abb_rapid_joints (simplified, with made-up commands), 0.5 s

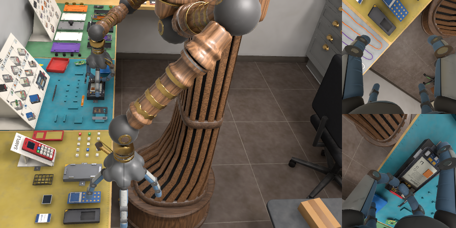R joints 69 56 -119 134 48 -96 78, 391 -175 855, -4 0 -100, 100 -9 -4, 3, tips 0 -12 163, 129 -1 170, 0 11 163, -129 0 171. L joints 107 124 -133 122 -75 39 -95, 262 686 1020, 0 0 -100, 0 -100 0, 195, tips 0 110 179, 110 0 179, 0 -110 179, -110 0 179. Torso joints 415. Base. Camera 255 1367 1937, -13 -76 -64, -99 9 9
T_ROB_R: MoveAbsJ [68.6,55.8,-119.1,134.0,48.5,-96.3,77.8], v10, fine, tool0;
T_ROB_R: g_MoveTo 3.1;
T_ROB_R: Set_thumb [0.0,-11.7,162.8];
T_ROB_R: Set_index [129.0,-0.5,170.1];
T_ROB_R: Set_middle [0.3,11.1,163.2];
T_ROB_R: Set_ring [-129.1,0.0,170.9];
T_ROB_L: MoveAbsJ [106.8,123.8,-133.2,122.4,-74.8,38.9,-95.3], v10, fine, tool0;
T_ROB_L: g_MoveTo 195.4;
T_ROB_L: Set_thumb [0.0,109.8,178.8];
T_ROB_L: Set_index [109.8,0.0,178.8];
T_ROB_L: Set_middle [0.0,-109.8,178.8];
T_ROB_L: Set_ring [-109.8,0.0,178.8];
Set_torso [415.4];
Set_base [0.0,0.0,0.0];

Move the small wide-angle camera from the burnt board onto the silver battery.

T_ROB_R: MoveAbsJ [68.0,57.0,-119.1,134.3,49.3,-95.6,74.5], v10, fine, tool0;
T_ROB_R: g_MoveTo 0.0;
T_ROB_R: Set_thumb [0.0,-6.8,159.0];
T_ROB_R: Set_index [119.2,0.5,175.8];
T_ROB_R: Set_middle [0.3,2.4,157.0];
T_ROB_R: Set_ring [-120.4,0.0,174.8];
Set_base [0.1,0.1,0.0];
